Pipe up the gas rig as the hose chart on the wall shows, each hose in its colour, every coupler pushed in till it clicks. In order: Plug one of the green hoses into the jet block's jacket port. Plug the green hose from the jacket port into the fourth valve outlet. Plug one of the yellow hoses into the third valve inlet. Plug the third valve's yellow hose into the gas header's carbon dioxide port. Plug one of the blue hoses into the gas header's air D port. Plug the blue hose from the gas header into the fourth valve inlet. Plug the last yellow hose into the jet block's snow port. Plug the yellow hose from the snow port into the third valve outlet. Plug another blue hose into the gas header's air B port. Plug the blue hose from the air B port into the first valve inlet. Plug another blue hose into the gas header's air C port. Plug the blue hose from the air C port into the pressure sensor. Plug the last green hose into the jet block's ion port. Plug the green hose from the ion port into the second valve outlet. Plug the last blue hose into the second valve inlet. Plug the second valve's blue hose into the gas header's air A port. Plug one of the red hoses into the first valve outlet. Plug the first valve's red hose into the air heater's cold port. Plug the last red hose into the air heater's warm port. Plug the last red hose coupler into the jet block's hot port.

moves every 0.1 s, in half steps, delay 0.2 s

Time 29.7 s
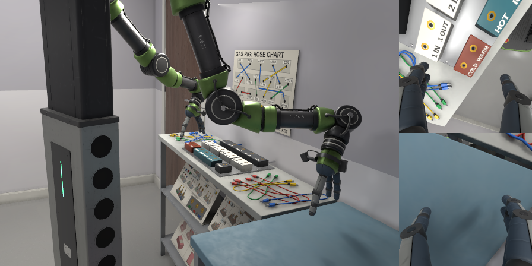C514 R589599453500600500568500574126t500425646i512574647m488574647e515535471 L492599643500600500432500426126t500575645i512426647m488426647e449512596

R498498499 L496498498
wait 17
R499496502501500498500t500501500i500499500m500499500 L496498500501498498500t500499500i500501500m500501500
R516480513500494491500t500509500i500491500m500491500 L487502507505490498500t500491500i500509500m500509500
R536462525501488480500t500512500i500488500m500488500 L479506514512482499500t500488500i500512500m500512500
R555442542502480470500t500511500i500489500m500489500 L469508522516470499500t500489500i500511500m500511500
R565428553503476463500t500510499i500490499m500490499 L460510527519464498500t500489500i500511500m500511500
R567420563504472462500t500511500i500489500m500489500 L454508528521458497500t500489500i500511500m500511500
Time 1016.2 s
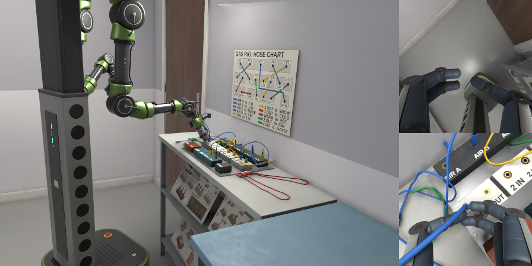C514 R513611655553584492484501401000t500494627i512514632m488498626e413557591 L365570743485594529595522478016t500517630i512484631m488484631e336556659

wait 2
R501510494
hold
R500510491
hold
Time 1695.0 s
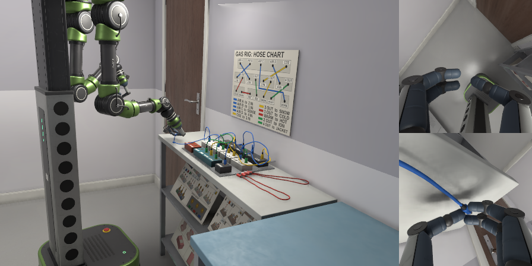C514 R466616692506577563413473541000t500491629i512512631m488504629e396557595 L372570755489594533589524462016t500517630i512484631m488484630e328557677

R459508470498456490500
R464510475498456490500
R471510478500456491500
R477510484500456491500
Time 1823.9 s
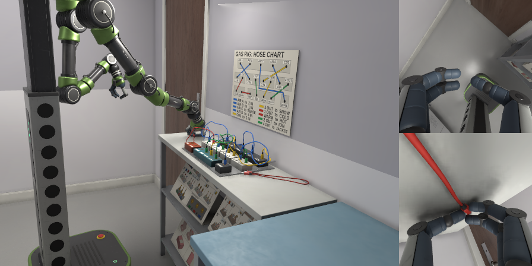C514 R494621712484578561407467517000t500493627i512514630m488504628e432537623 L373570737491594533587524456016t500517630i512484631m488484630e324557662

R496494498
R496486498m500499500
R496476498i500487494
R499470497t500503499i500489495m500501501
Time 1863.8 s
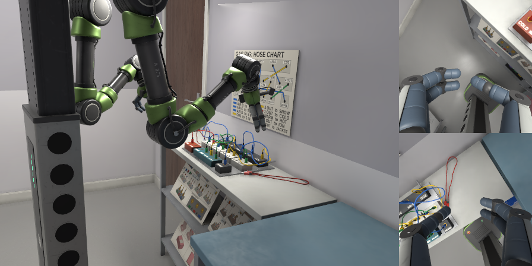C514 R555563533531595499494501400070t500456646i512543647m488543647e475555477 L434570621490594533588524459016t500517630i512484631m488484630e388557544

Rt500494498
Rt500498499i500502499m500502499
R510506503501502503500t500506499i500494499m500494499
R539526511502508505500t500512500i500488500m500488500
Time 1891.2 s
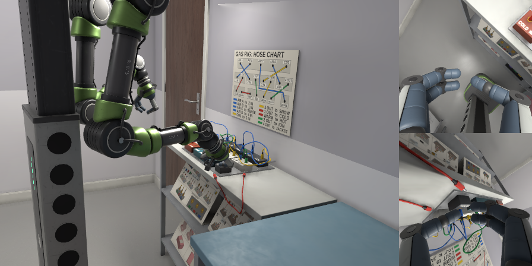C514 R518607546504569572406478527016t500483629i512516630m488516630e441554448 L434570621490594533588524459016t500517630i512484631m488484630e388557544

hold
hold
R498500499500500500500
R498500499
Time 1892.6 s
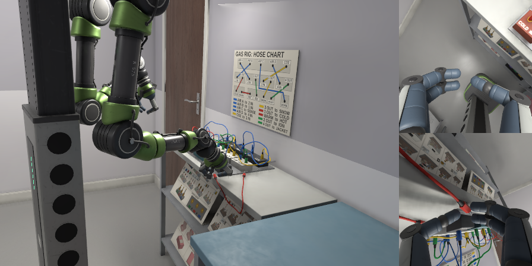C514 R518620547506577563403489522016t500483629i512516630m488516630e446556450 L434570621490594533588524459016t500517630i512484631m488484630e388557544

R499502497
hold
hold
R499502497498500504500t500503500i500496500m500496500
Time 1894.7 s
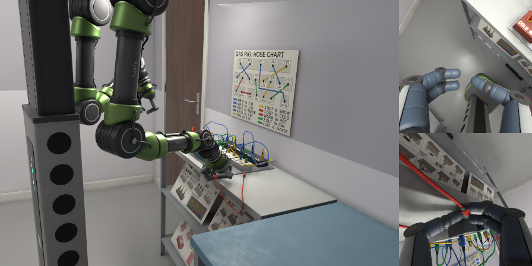C514 R519622547502578562404484523005t500489627i512511630m488510629e447556452 L434570621490594533588524459016t500517630i512484631m488484630e388557544

R499500497
R499492497i500492496
R501482498
R509468500t500505498i500493497m500495498
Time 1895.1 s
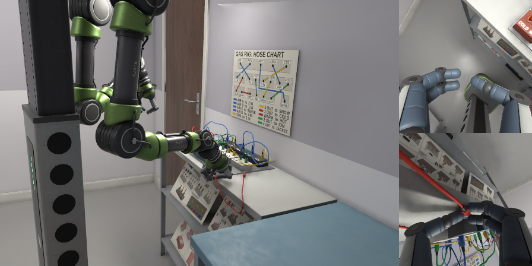C514 R519622548502578562404484523004t500490627i512511629m488510629e447556452 L434570621490594533588524459016t500517630i512484631m488484630e388557544

R517458502t500503499i500494497m500497498
R522458500
R521464499t500504499m500497498
R513476500
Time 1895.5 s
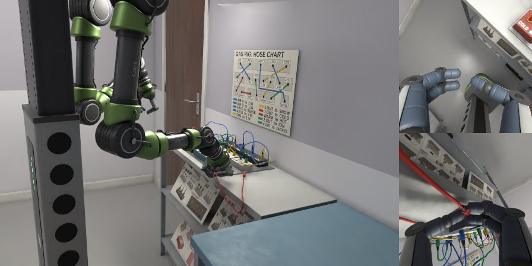C514 R520618548502578562404484523003t500490627i512511630m488509629e446556452 L434570621490594533588524459016t500517630i512484631m488484630e388557544

hold
R502492501
R500496500
hold
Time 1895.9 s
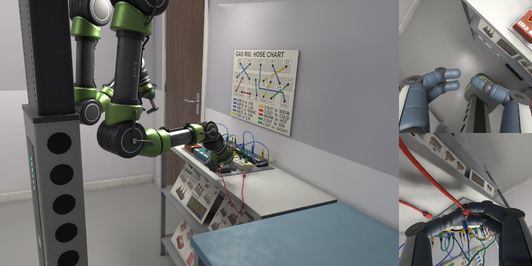C514 R523613548502578562404484523004t500489628i512511630m488509630e447556454 L434570621490594533588524459016t500517630i512484631m488484630e388557544

hold
R503480495502496501500
R505458489504494500500
R511432483509490500500
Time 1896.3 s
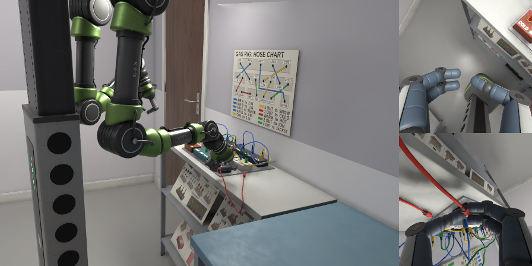C514 R523613548502578562404484523004t500489628i512511630m488509630e447556454 L434570621490594533588524459016t500517630i512484631m488484630e388557544

R514414478512486499500
R517404475515484501500
R520400474517484502500
R521400472521484504500
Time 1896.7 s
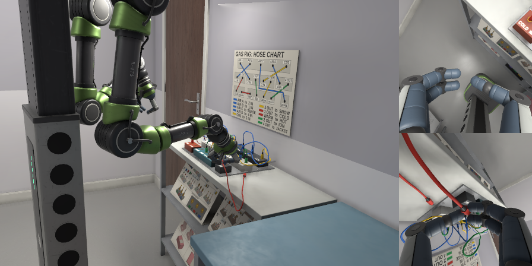C514 R525600545497574567403482515004t500489628i512511630m488509630e444556454 L434570621490594533588524459016t500517630i512484631m488484630e388557544

R523398473523482503500
R525400472527482505500
R528400472529482506500
R529402470531482509500
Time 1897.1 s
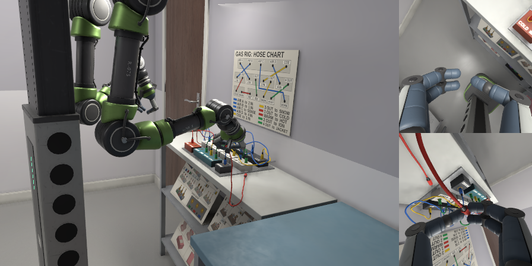C514 R529584541489566575402479504004t500489628i512511630m488509630e444556458 L434570621490594533588524459016t500517630i512484631m488484630e388557544

R528402472533482510500
R527402473537482512500
R526402475537484515500
R525402477539484516500t500505497i500493497m500496497
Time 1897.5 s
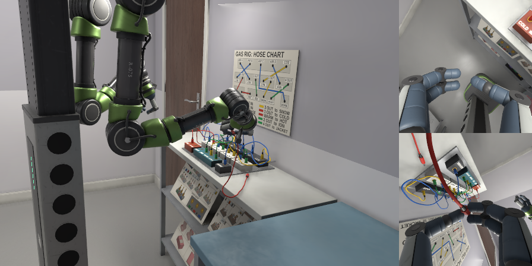C514 R533569537479552583404475492004t500489628i512511630m488509630e447557462 L434570621490594533588524459016t500517630i512484631m488484630e388557544

R523402481541484516500t500505498m500496498
R520400483540486518500
R518400487542486519500
R515400488544488520500
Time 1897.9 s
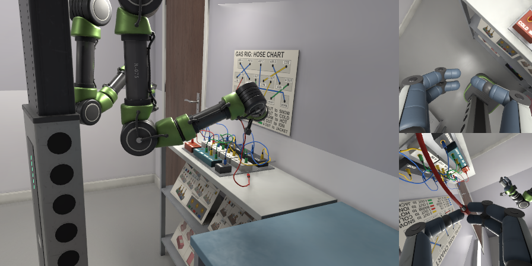C514 R537553534468531590407470477003t500489628i512511630m488509630e456558465 L435570621490594533588524459016t500517630i512484631m488484630e388557544

R516400490544488520500
R513398491543490522500
R512398495541490521500
R509398496539490520500
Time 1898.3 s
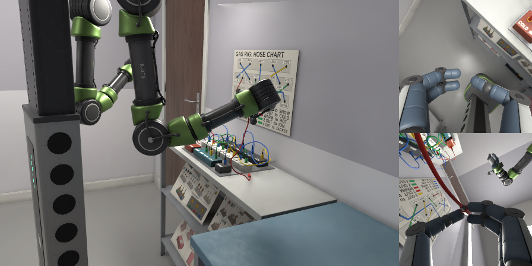C514 R540536532460505592413467464003t500489628i512511630m488509630e465557467 L435570621490594533588524459016t500517630i512484631m488484630e388557544

R508398497537492519500
R505398498535492520500
R504396502535494520500
R501396503532494516500
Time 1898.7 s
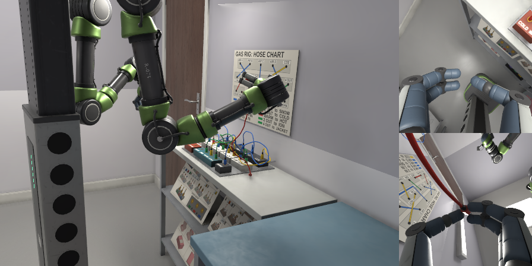C514 R541519532456480588419466452003t500489628i512511630m488509630e472557467 L435570621490594533588524459016t500517630i512484631m488484630e388557544

R500396504530496515500
R499396506527496514500
R496396507523496512500
R495396509521496511500
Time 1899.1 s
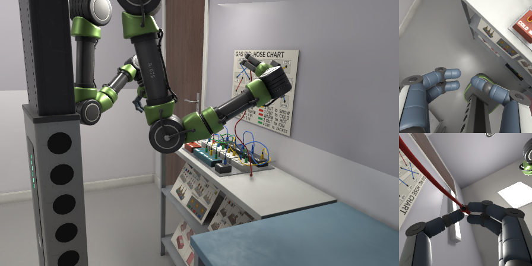C514 R542501532456461581424468444003t500489628i512511630m488509630e476556468 L435570621490594533588524459016t500517630i512484631m488484630e388557544

R495396511518498509500
R495396511515498510500
R495394511513498509500
R495394511514498507500
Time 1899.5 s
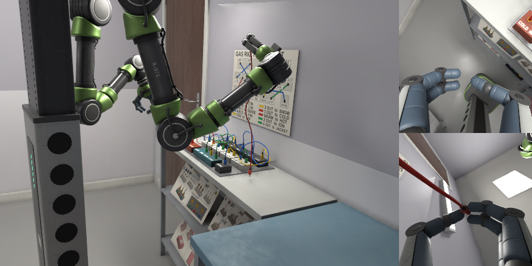C514 R542482534458449575427470438003t500489628i512511630m488509630e483554470 L435570621490594533588524459016t500517630i512484631m488484630e388557544

R494394512512498506500
R494394512512498506500
R494398512511498505500
R495412511509498505500
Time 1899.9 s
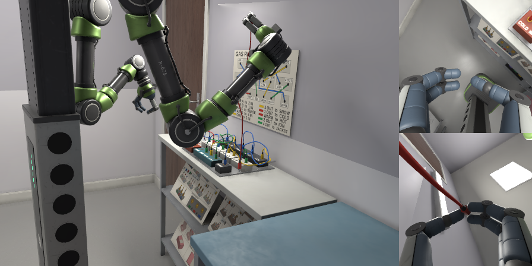C514 R542467536459443571429472436003t500489628i512511630m488509630e488552472 L435570621490594533588524459016t500517630i512484631m488484630e388557544

R494432508
R495456504
R496478500502500501500
hold
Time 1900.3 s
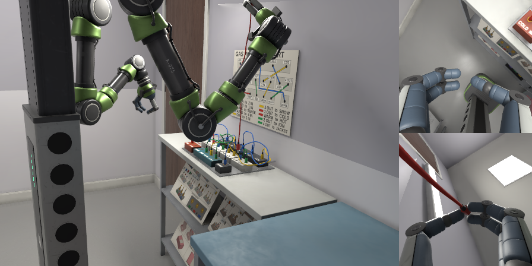C514 R541453538459439568430473434003t500489628i512511630m488509630e497549475 L435570621490594533588524459016t500517630i512484631m488484630e388557544

R496496498
hold
hold
hold
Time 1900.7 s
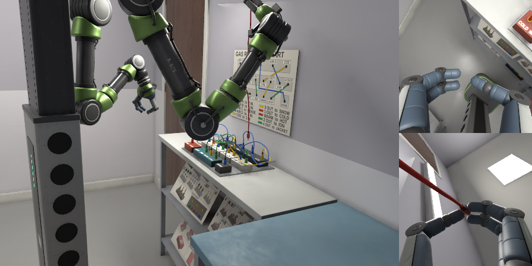C514 R541451538460438567430473434003t500489628i512511630m488509630e498548475 L435570621490594533588524459016t500517630i512484631m488484630e388557544

hold
hold
hold
Rm500495497
